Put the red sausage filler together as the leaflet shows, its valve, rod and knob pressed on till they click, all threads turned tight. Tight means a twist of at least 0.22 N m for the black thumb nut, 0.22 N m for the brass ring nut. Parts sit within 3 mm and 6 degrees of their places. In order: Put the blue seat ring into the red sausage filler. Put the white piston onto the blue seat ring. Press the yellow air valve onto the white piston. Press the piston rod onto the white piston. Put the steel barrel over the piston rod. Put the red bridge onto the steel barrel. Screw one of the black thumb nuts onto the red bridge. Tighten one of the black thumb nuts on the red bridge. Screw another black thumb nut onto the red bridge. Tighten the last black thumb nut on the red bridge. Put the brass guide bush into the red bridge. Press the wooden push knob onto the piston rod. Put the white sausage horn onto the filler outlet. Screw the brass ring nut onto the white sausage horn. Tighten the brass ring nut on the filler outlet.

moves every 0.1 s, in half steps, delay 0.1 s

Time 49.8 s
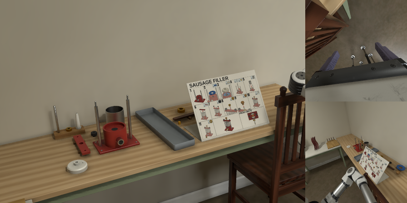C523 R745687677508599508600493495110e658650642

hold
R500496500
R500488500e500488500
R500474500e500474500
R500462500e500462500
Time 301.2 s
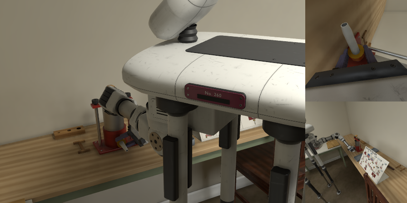C523 R448714639413547514451416477045e456634575

R503496501
hold
hold
R500500500
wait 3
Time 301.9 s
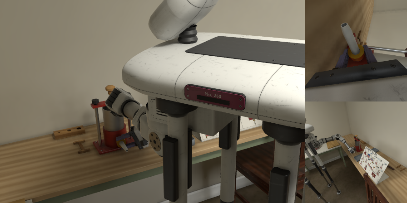C523 R448713639407534511465408483045e460636577

R500500500
hold
hold
hold
R500500500500500500515
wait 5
R500500500501500494500
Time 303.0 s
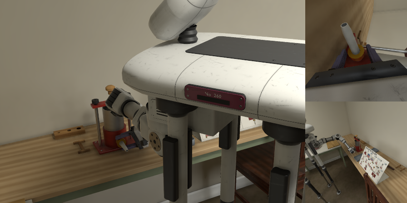C523 R448713639407534511465408483060e460636577

R503500501510500475500
R503502501522500450500
R504506502533500426500
R505508504540500410500e378474391
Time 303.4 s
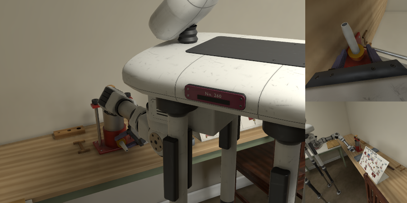C523 R448714639417553516444421475060e453632573

R507506503542500402500e370500365
R509504503543500401500
R510502505545500400500
R512504504545500400500
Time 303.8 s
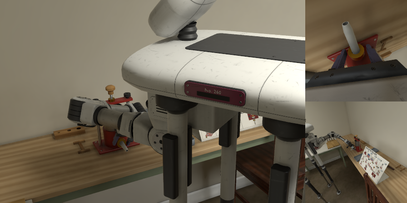C523 R449714639459585534412473461060e429631548

R509498503545500400500e449604350
R509496503544502403500e477630368
R506494506543500408500e505650390
R503490505542498414500e539672413
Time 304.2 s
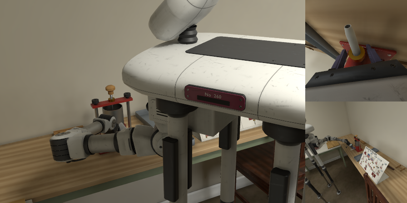C523 R451715640524575562423554466060e418651519

R502492503536500422500
R504496502532500432473
R503498501523500454500
R503500501510500479500
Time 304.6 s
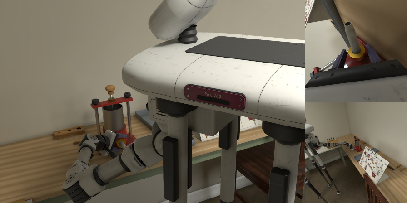C523 R451714640553537576461590483060e428683506

hold
hold
hold
hold
R503500501492500517500
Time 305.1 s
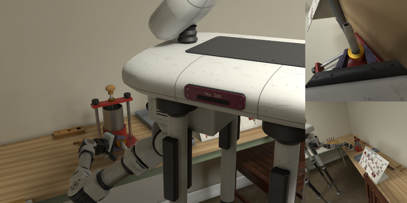C523 R451714640555534577465592485045e432688505

R502504499483500540500
R500506500472500561500e437384524
R499506498467502571500e443364548
R499508498462502581500e458350575
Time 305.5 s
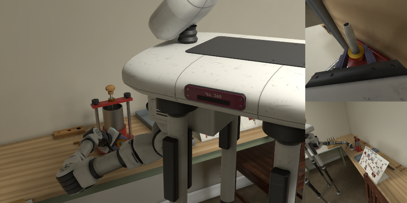C523 R451714640544554572444579475045e424674508

R498508497459502588500e482354602
R495506496457502592500
R495504496456500595500
R493502497455500596500
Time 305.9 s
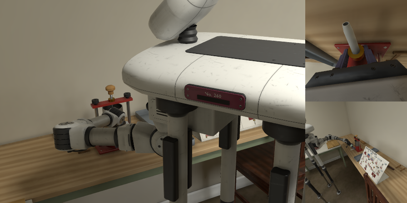C523 R450715640491587549409514460045e419645527

R493500497455500596500
R493498497456500597500
R493496497456500597500e624498637
R494494499459500591500
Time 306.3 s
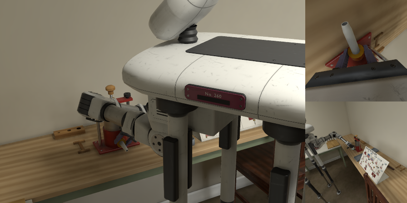C523 R448714639433571523426441467045e437630558

R497492499466500577500
R499494498475500557500
R500494500486500530500
hold
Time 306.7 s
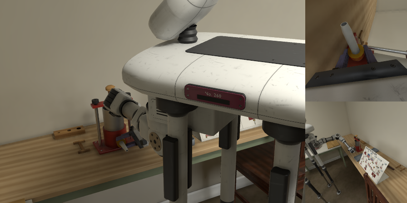C523 R448713639407535511464408483045e458636576

hold
R500500500
hold
hold
hold
R500500500
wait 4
R500500500500500500515
hold
hold
hold
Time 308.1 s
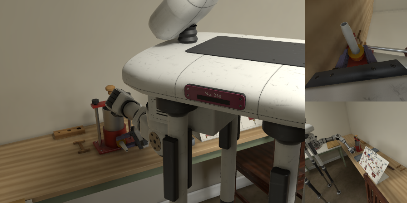C523 R448713639406534511465408483045e460637577

hold
hold
R500500500505500490500
R503502501514500467500
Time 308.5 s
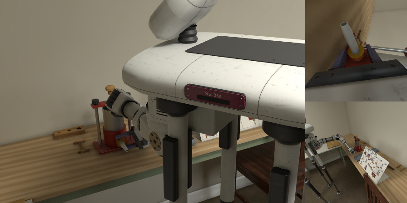C523 R448713639406534511465408483060e460637577

R503504501524498442500
R503506501533500419500
R504506502540500407500e375480383
R507506503543500404500
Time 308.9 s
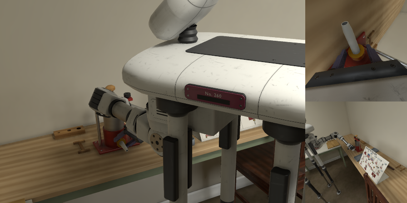C523 R448714639424562518435430471060e446630567

R510504505543500401500e387538347
R510500505545500400500e406568339
R511500502545500400500
R509500503545500400500
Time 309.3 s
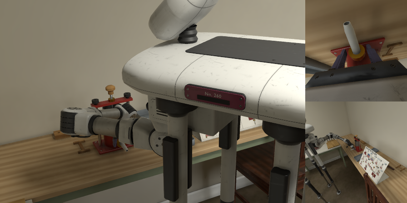C523 R450715640486588545409506459060e423636538

R508498505544500403500e487630376
R506494506541500409500e516654399
R505492504540500417500e547674422
R504492502536500427500
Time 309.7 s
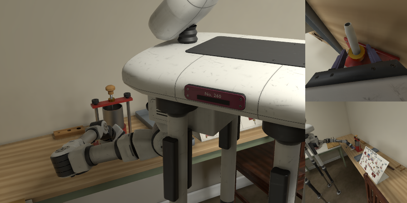C523 R451714640537563568435570471060e419661513

R503496501529500438473
R503500501518500462500
R503502501506500484500
hold
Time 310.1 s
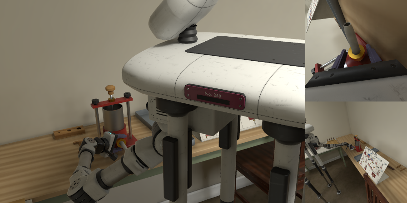C523 R451713640554535576463592484060e432688506

hold
hold
R502498499499500503500
R500500500491500523500
R500504500480500546500
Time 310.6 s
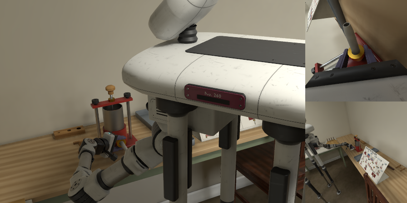C523 R451714640554534577464592484045e432688506

R499506498471500566500e435376532
R497506499465502575500e449364557
R496506498462502581500
R496506498459502588500e489360605
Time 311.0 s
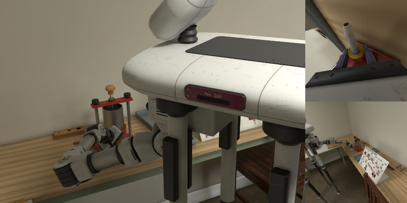C523 R450714640532567567430564469045e420665512

R493504497456502595500
R493502497455500596500
R493500497456500595500
R493498497456500595500e596450652
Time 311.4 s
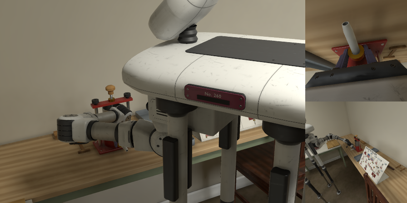C523 R449715640478588543409497459045e423638537

R493496497456500597500
R494494499456500597500
R497492499461500587500
R498492501467500571500
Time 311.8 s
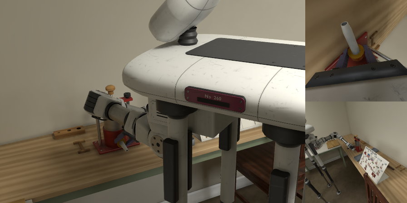C523 R448714639430568521429437468045e445632567

R500492500478500547500
hold
Re504510502
R503496501498500501500
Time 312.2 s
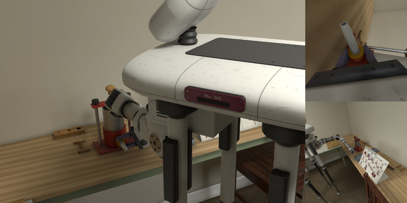C523 R448713639407534511464408483045e460636577

hold
R500498500500500500500
hold
hold
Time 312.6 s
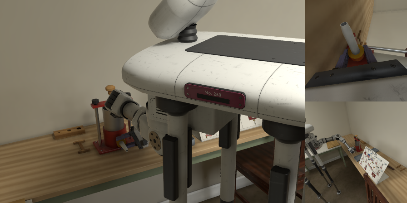C523 R448713639407534511465408483045e459637577

hold
hold
R500500500
hold
hold
hold
R500500500500500500515
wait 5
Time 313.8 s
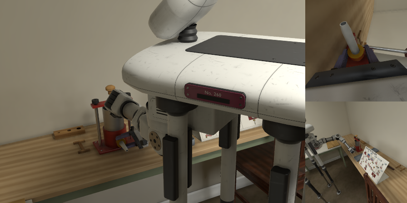C523 R447713639407534511464408483050e459637577

R502502499501500494500
R503502501512500474500
R503504501523500447500
R503506501534500423500
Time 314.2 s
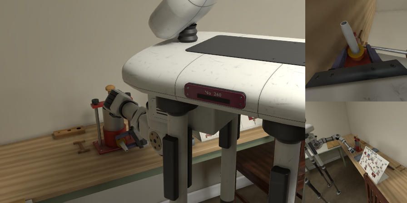C523 R448713639409540512458411480060e457636575

R504506502539500409500e374484386
R507506503542500402500
R508504505543500401500
R509504503545500400500
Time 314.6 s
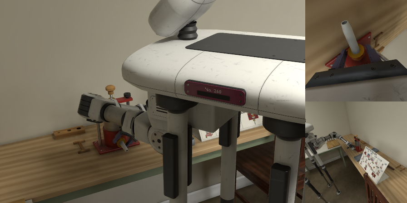C523 R449714640446579528418457463060e434632555

R509500503545500400500e431586345
R509498503545500400500e457610352
R509496503544500403500e486632371
R504492507542500406500e516646395
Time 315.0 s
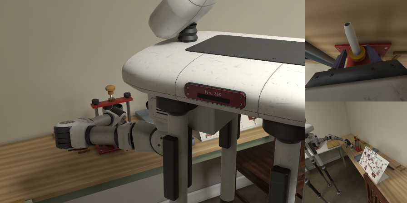C523 R451715640506584554413531461060e419648524

R503492505541500412500e548668419
R502492503537498421500
R503496501532498434473
R502498499519500459500
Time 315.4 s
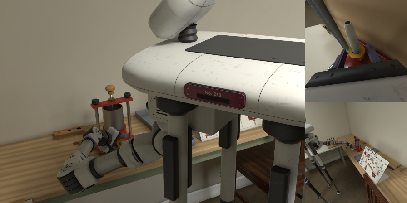C523 R451714640547549573449583477060e426678507

hold
hold
hold
hold
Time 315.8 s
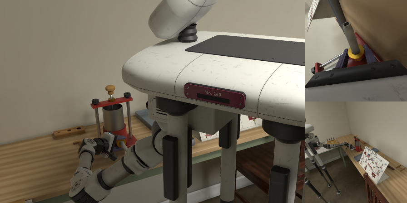C523 R451714640555534576465592484045e433689506

R503498501499500503500
R501500502491500520500
R500502500480500544500
R499506498472500563500
